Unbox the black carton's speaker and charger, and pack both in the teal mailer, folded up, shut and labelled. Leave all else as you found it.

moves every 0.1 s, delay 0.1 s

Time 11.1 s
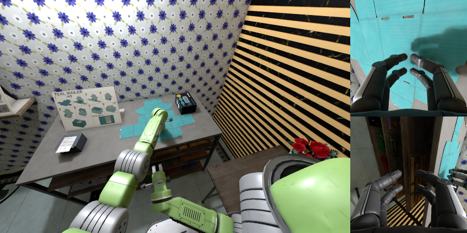C544 R477679316480571568480429568027t518478646i518522647m482522647r482478647e562637249 L472670396488590543525544414005t518511647i518489646m482489647r482511646e465603294

R499500499
hold
L499504499
L497511501499501500500
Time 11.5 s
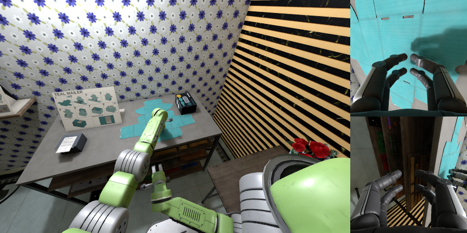C544 R477679316480571568480429568027t518478646i518522647m482522647r482478647e562637249 L472671396488590543525544414005t518511647i518489646m482489647r482511646e465603294

L496514501
L498513500
L500509496
L502504493
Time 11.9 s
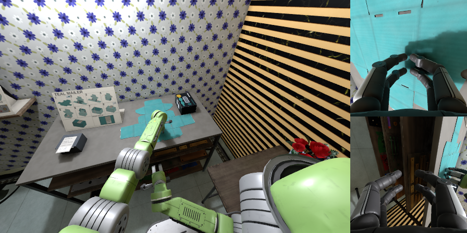C544 R477679316480571568480429568027t518478646i518522647m482522647r482478647e562637249 L471676396488590542524544413004t518509646i518489646m482489647r482510646e464603296

L502503490t500503501
L502502489t500504502r500502501
L500502486499500500500t500505502
L497502480497500499500t500505502r500504502
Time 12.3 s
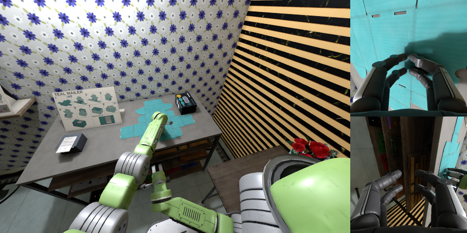C544 R477679316480571568480429568027t518478646i518522647m482522647r482478647e562637249 L472676394488590542524544413003t518508645i518489646m482489647r482509646e464606293

L495502475496500499500t500506502
L493502473496500499500t500507502r500504502
L493503473496500499500t500507502
L493503473495500499500r500504501
